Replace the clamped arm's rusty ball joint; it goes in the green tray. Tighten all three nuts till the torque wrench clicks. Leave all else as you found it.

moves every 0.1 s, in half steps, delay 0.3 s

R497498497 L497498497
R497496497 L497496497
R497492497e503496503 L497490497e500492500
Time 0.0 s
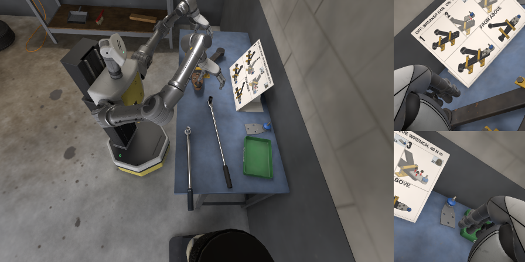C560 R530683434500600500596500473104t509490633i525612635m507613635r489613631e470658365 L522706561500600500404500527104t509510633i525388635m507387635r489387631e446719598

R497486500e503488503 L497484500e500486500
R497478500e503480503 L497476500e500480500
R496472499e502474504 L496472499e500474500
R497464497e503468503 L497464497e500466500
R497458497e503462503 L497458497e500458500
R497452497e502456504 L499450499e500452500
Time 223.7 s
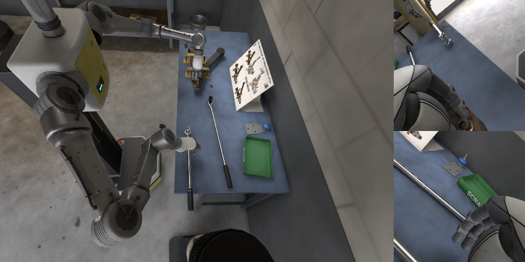C560 R503723351500600500597500526043t514521634i525581635m507580636r489581631e455646262 L512735495499600501481498598011t516464634i526435635m507436636r489456571e425675532

L498496496500382497500t501487496r500500497
L498496496500380497500t501486495m500508497r500500497e444602411
L498496496500380497500t501486495m500507497r500500497
L498496496503380497500t501487496i498508498m500506498r500499497
L498498496504382498500t500488496i498507498m500505498r500499497
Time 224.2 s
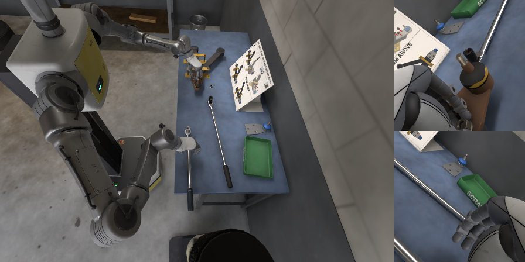C560 R503723351500600500597500526043t514521634i525581635m507580636r489581631e455646262 L511735495499600500406499534008t516462634i526436635m507439635r489456566e404692524

L500498497503382500500t500489497i498506498
L500498497503380500500t500490497m500504498r500499498
L500498497503380500500t500491497i499505498
L500498497501382501500t500492498m500502499r500499499e593510384
L500498497503382503500t500492498i499504499r499499499
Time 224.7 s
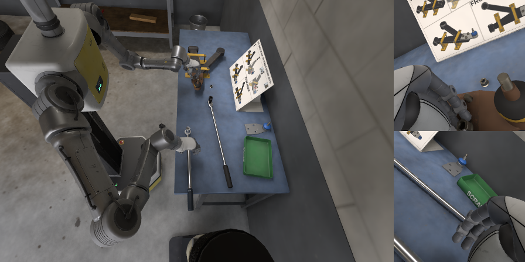C560 R503723351500600500597500526043t514521634i525581635m507580636r489581631e455646262 L511735495500600499424499435009t516463634i526437636m507439635r489455562e408712490

L501496499503382503500t500491498
L503496500501380501500t500490497m500503499e616462397
L504494501501380501500t500491498e623442372
L501496499503388503500t500491497i499502499m500502499e625422367
L500500494502430504500t501491498e584438414
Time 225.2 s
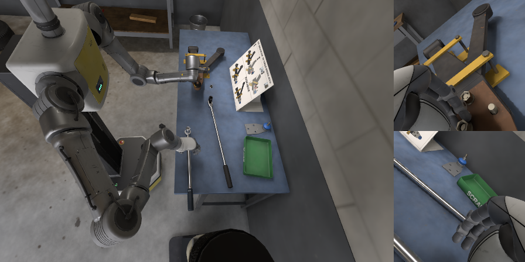C560 R503723351500600500597500526043t514521634i525581635m507580636r489581631e455646262 L511735495501600499518499402010t516465634i526437635m507439635r488454560e432711463

L500500494503472503500t500493498i500500499r500500501
Lt500494498i499504499m500506498
Lt500492497i499505498m500507497
Lt500493498i499504499m500505498
L500498500500502500500t500497500i500501500m500501500
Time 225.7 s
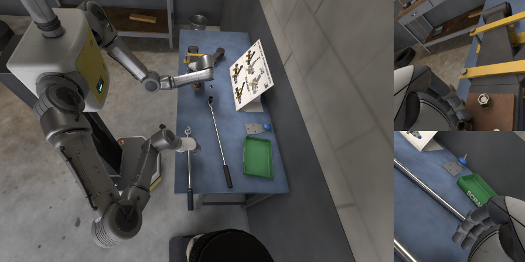C560 R503723351500600500597500526043t514521634i525581635m507580636r489581631e455646262 L511735495500600500565500424011t516463634i526435635m507437636r488454561e448700444

L500498500500504500500t500500501i500499500m500499500
L499498501500512500500t500501500i500499500m500499500e492508512
L499500501500526500500t500501500i500499500m500499500e477520525
L499498504499560499500t500502500i500499500e440544558
L497498503499594499500t499503500i500497500m500497500e409558588
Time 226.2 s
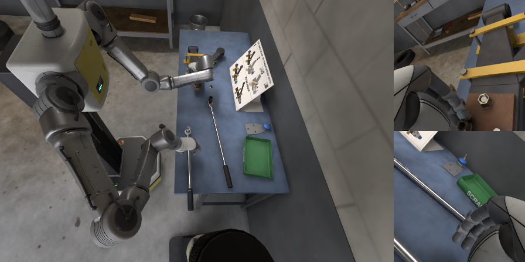C560 R503723351500600501597500526043t514521634i525581635m507580636r489581631e455646262 L512735494500600501562500422013t516464635i526434636m507435636r488454561e447701445

L496500502499614501500t499505500i500496500m500493499r500501503
L494502500499620501500m499494498r500501505e396544581
L496498502499620499500m499496499r501501506e398530594
L496498502497618497500m500500499r501501506e401512626
L496498504497618497500m500502500r501501505
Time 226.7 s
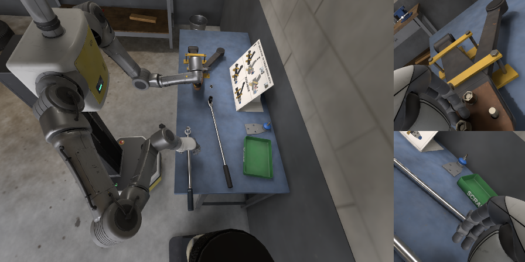C560 R503723351500600501597500526043t514521634i525581635m507580636r489581631e455646262 L512735495499600501489501401023t515469634i526430636m507429636r488455564e426713463

L496500504496618499500r500501504e421480637
L496498504496620499500
L497496503497620497500
L499494504497618497500
L499494504496618499500
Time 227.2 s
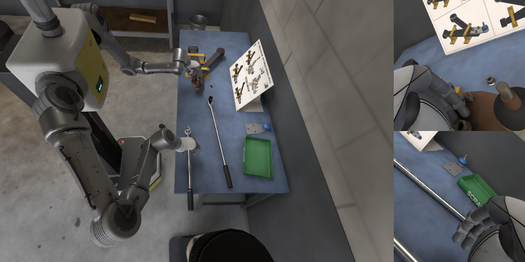C560 R503723351500600501597500526043t514521634i525581635m507580636r489581631e455646262 L511735495498600501408499460024t515470634i526429636m506429635r489456571e405711496

L499496504496618499500
L500496506496618499500e551394600
L500494506494618500500
L502494504496618502500e593428533
L501494501497618500500i499500499
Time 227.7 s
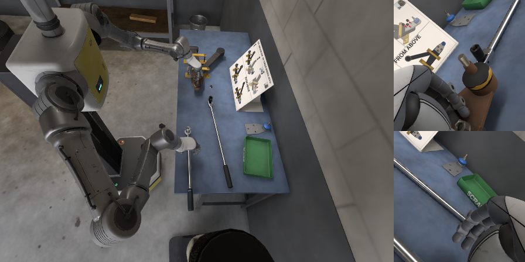C560 R503723351500600500597500526043t514521634i525581635m507580636r489581631e455646262 L511736495499600502420498559024t515470634i526429636m506430635r489456571e407688528

L501494499497618500500
L503494500499618501500
L503494500497610503500
L501492499497572503500i501500501
L501492499499530501500
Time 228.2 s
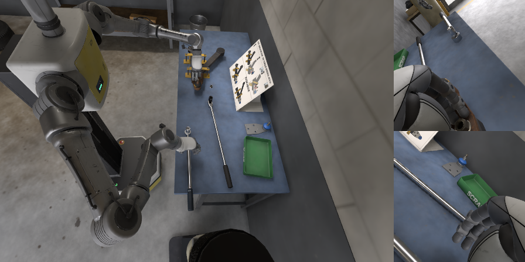C560 R503723351500600500597500526043t514521634i525581635m507580636r489581631e455646262 L511736495501600501510499599023t515469634i525430635m506430635r489456571e432674529

hold
hold
L497498500501500501500
hold
Lt501496500i500505500m500503500
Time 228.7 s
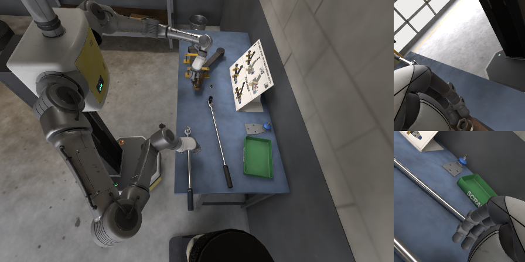C560 R503723351500600500597500526043t514521634i525581635m507580636r489581631e455646262 L512735495500600499541500591024t515469634i526430636m506430635r489456571e441672525

L497498500500498500500t501495500i500506500m500505500
L497498500t501495500i500507500
L497498500501496499500t501495500m500505500
L497498500501492499500t500498499i499503499m500501500
L499498501500484500500t501491497i498506497m500503498r500500498
